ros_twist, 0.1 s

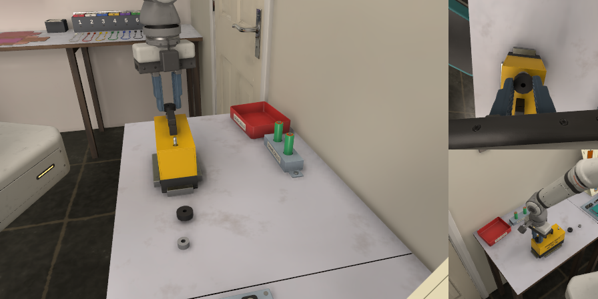R 361 281 943, 0 -1 -100, 81 59 -1, 25. Base. Camera 605 -312 1182, -18 86 -49, 98 20 -1

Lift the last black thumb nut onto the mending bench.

twist: {linear: {x: -0.002, y: 0.001, z: 0.005}, angular: {x: -0.06, y: 0.01, z: 0.02}}
gripper: {position: 0.000}
cmd_vel: {linear: {x: 0.000, y: 0.000}, angular: {z: 0.00}}
